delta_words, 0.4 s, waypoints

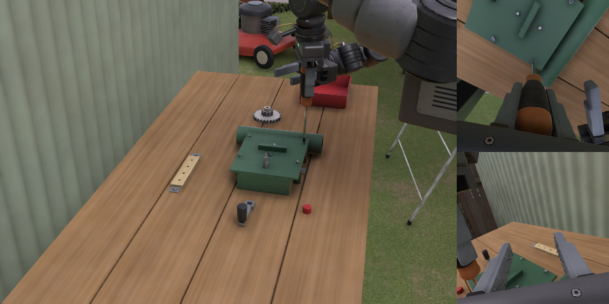R 140 530 1320, -84 0 -55, -55 0 84, 54. L 181 522 1225, 3 100 0, -5 1 100, 29. Base. Camera 721, -1 49 87, 100 1 0

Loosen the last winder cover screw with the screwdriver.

R right 0 L right 1 down 1 away 1 tipaway 1 ccw 52 close 28 B500500500
